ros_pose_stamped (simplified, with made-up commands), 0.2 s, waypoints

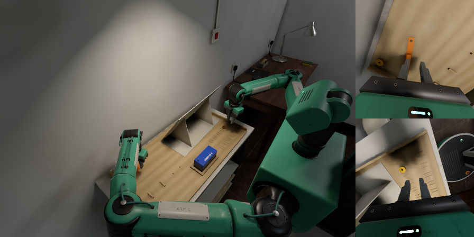R 418 -305 126, 1 0 -100, -95 31 -1, 24. L 657 250 73, 0 1 -100, -95 -33 0, 27. Camera 137 567 882, 47 -59 -65, -79 -62 -1
right_pose: {position: {x: 0.4178, y: -0.3049, z: 0.1256}, orientation: {x: -0.587, y: 0.810, z: 0.000, w: 0.004}}
right_gripper: {position: 0.0238}
left_pose: {position: {x: 0.6570, y: 0.2504, z: 0.0731}, orientation: {x: -0.814, y: 0.581, z: 0.002, w: 0.002}}
left_gripper: {position: 0.0269}

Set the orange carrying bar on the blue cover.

right_pose: {position: {x: 0.4178, y: -0.3053, z: 0.1254}, orientation: {x: -0.587, y: 0.810, z: 0.000, w: 0.004}}
left_pose: {position: {x: 0.6705, y: 0.2634, z: 0.0640}, orientation: {x: -0.810, y: 0.587, z: 0.001, w: 0.004}}
